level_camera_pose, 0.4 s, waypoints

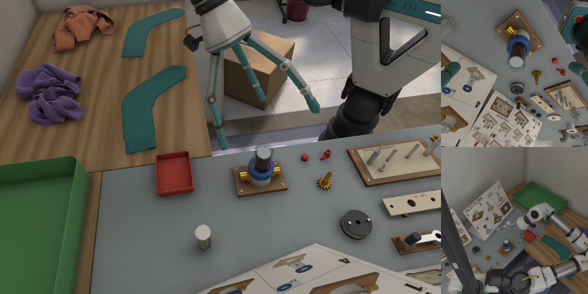R 79 382 365, 44 82 -37, 81 -19 56, 175, tips 0 -96 200, 83 48 200, -83 48 200. Camera 593, -1 80 61, 100 1 0
R520595341544582463581481556175t500500500i500500500m500500500

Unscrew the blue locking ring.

R515597343544582464590461522175
